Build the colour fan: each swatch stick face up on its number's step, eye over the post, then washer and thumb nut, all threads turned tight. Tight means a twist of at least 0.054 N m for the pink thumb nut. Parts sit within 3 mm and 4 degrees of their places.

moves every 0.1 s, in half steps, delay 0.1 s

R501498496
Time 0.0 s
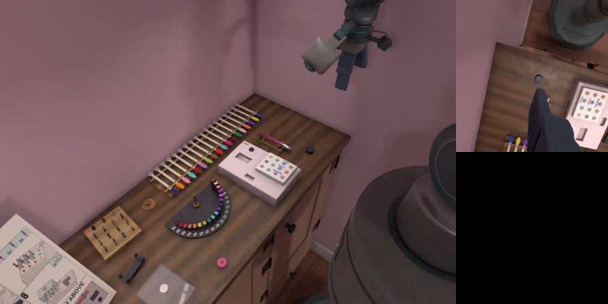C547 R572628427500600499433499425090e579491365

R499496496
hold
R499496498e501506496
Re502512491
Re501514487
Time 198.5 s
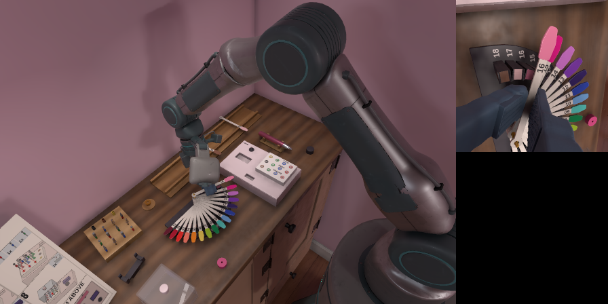C547 R479679379521593469540463416011e525558356

hold
hold
hold
R502484499
R502466499
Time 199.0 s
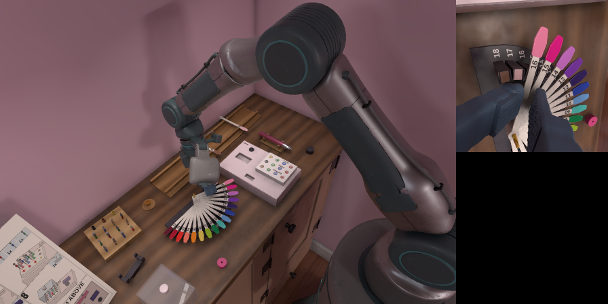C547 R479679379521593469540463416011e525558356

R505442505502504499500
R510426514502506499500
R515434535504514499500
R523456558506522500500
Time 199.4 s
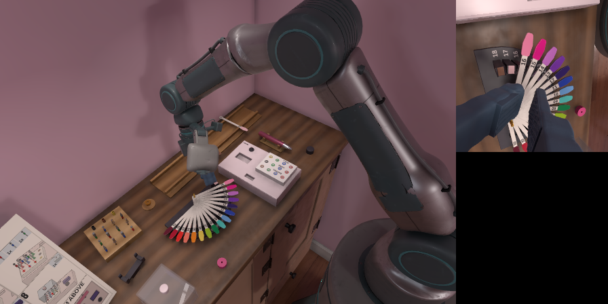C547 R480667381520593469538464415011e529553354

R530480583508532500500
R533492603511538501500
R535498619513544501500
R535498627513548503500
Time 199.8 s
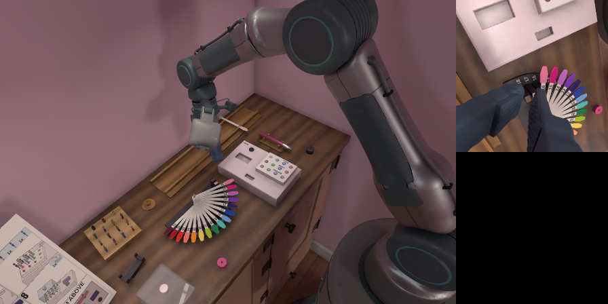C547 R485663399512595471516469406011e535552359

R532498630511552503500
R528498631509552504500
R523500635509552504500
R518504634509550504500
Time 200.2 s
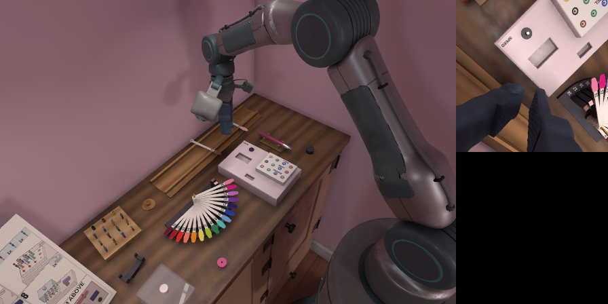C547 R491663427501597475481476405011e541557371

R511518629507550504500
R507532622505546505500
R505552604503540505500
R501564582503532505500
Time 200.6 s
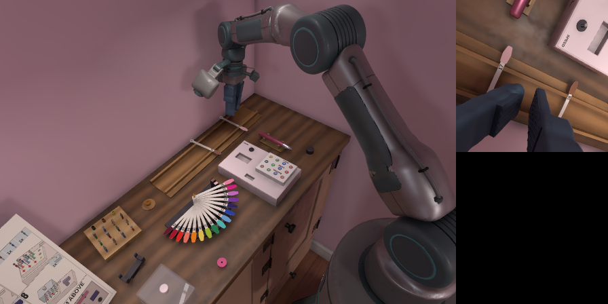C547 R494670456490597480447478418011e543575389

R498568554503522503500
R496560532503514503500
R497542513
R499524502
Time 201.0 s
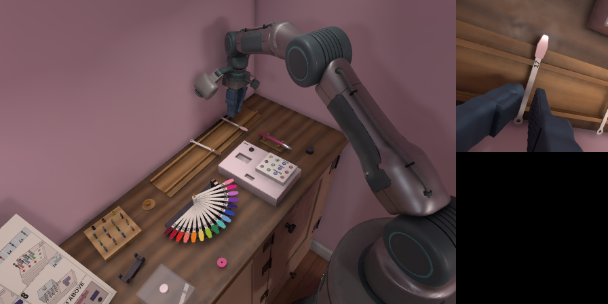C547 R493681465486597482439477425011e543585395

R499508498
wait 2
R501498496
hold
R496502491
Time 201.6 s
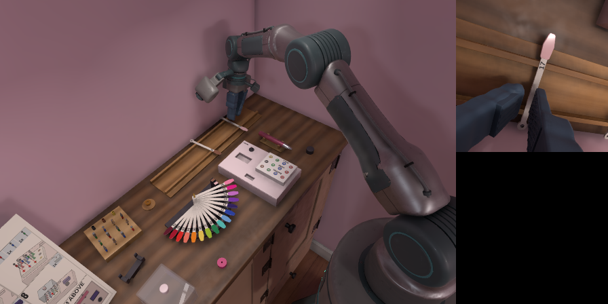C547 R494684465486597482439477424011e543586396

R486510485
R483516484
R491518488
R498518494
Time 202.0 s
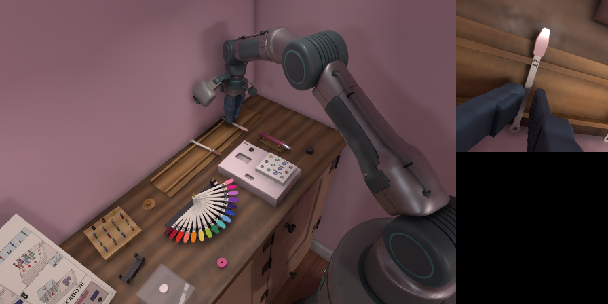C547 R491687463486597483439477424011e542587396

R501520498
R501518498
R501516496
R499510496
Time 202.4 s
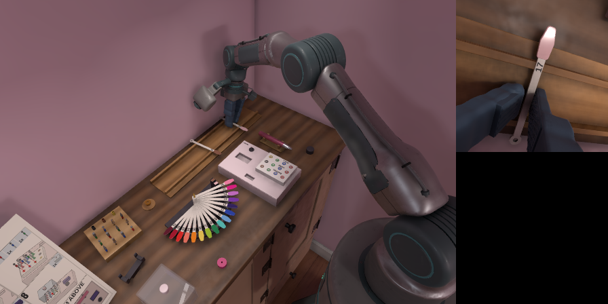C547 R491691463486597482439477424011e541589397

hold
hold
R499504496500500500496
hold
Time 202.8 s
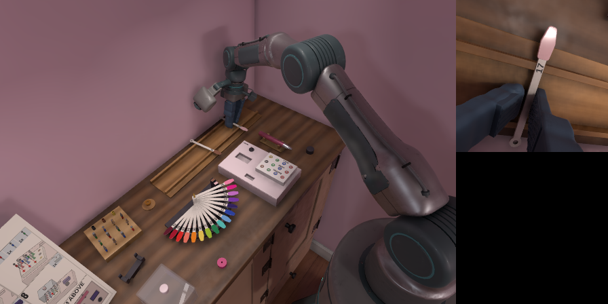C547 R491691463486597482439477424011e541589397

hold
hold
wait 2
R499490496
R501474496
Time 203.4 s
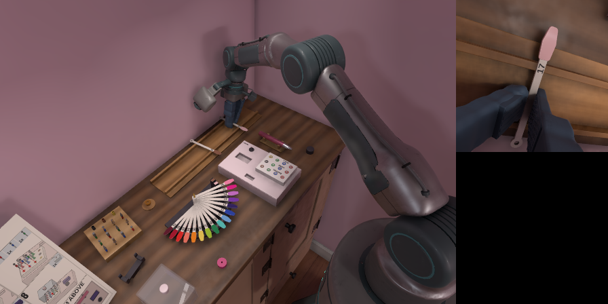C547 R491691463486597482439477424007e541590397

R501442489502496499500
R502416477502492499500
R501400456503484497500
R502400435503474495500
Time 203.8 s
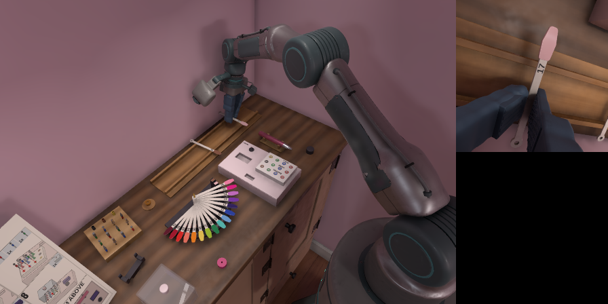C547 R491682461486598483441478423007e542583394

R500416413502462493500
R497438395502452491500
R493466378501446489500
R490484368499442490500
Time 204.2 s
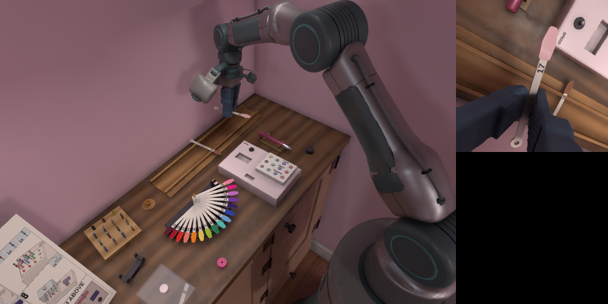C547 R491665445494598483461482410007e542565381

R487496365495438489500
R482498366493438489500
R475498366491440488500
R473498366491440488500
